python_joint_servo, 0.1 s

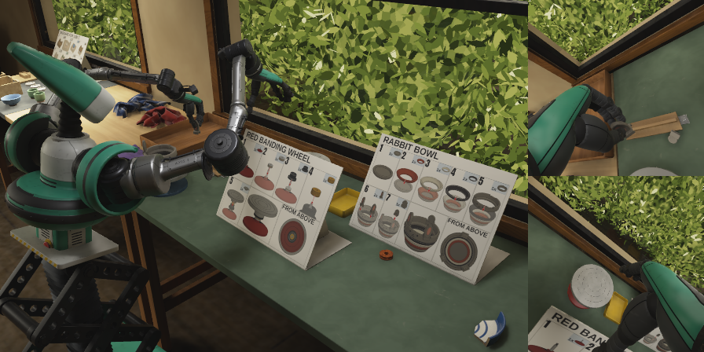R joints 121 55 -71 89 -104 95 -143, 581 -290 1152, 1 0 -100, 99 -12 1, 96, tips 15 -22 117, 21 117 119, 4 116 119, -13 117 115, -29 114 95. L joints 134 31 -112 96 80 -71 76, 603 85 1003, 2 0 -100, -99 -16 -2, 3, tips 15 -38 124, 23 -57 125, 6 -55 125, -10 -43 56, -22 -41 51. Torso joints 178. Base. Camera -593 -1348 1713, 65 61 -45, 66 -75 -6
right.servo_j([2.104, 0.952, -1.239, 1.552, -1.820, 1.666, -2.490])
right.gripper.move(0.096)
right.move_thumb(0.015, -0.022, 0.117)
right.move_index(0.021, 0.117, 0.119)
right.move_middle(0.004, 0.116, 0.119)
right.move_ring(-0.013, 0.117, 0.115)
right.move_little(-0.029, 0.114, 0.095)
left.servo_j([2.343, 0.541, -1.955, 1.682, 1.390, -1.241, 1.329])
left.gripper.move(0.003)
left.move_thumb(0.015, -0.038, 0.124)
left.move_index(0.023, -0.057, 0.125)
left.move_middle(0.006, -0.055, 0.125)
left.move_ring(-0.010, -0.043, 0.056)
left.move_little(-0.022, -0.041, 0.051)
torso.move(0.178)
base.move(0.000, 0.000, 0.000)

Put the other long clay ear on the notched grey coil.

right.move_thumb(0.015, -0.023, 0.117)
right.move_index(0.021, 0.119, 0.116)
right.move_ring(-0.013, 0.116, 0.116)
left.servo_j([2.438, 0.574, -1.937, 1.868, 1.425, -1.390, 1.546])
left.gripper.move(0.000)
left.move_thumb(0.017, -0.053, 0.119)
left.move_index(0.022, -0.050, 0.123)
left.move_middle(0.005, -0.048, 0.122)
left.move_little(-0.021, -0.041, 0.051)
